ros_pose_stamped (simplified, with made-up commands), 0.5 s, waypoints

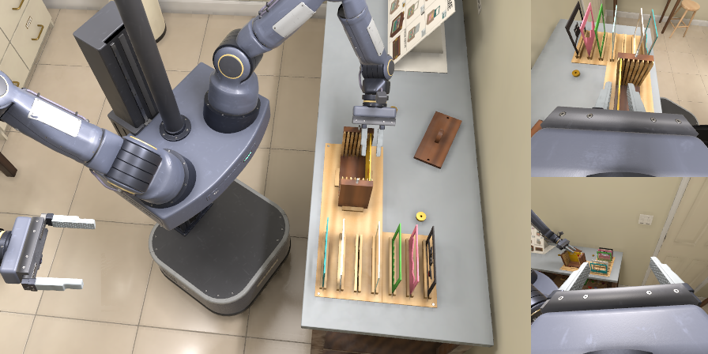R 230 -433 1313, 78 59 -21, 62 -77 16, 110. L 455 251 950, 41 -69 -60, -86 -51 0, 28. Base. Camera 731 -474 2169, -33 36 -87, 80 60 -6
right_pose: {position: {x: 0.2296, y: -0.4325, z: 1.3134}, orientation: {x: -0.716, y: -0.304, z: -0.610, w: 0.150}}
right_gripper: {position: 0.1100}
left_pose: {position: {x: 0.4547, y: 0.2510, z: 0.9497}, orientation: {x: 0.774, y: -0.445, z: 0.391, w: 0.222}}
left_gripper: {position: 0.0278}
base: {forward: 0.0000, left: 0.0000, turn_left: 0.000}

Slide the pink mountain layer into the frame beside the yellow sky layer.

right_pose: {position: {x: 0.2289, y: -0.4327, z: 1.3135}, orientation: {x: -0.715, y: -0.305, z: -0.611, w: 0.150}}
left_pose: {position: {x: 0.4884, y: 0.2350, z: 0.9837}, orientation: {x: 0.772, y: -0.444, z: 0.395, w: 0.225}}
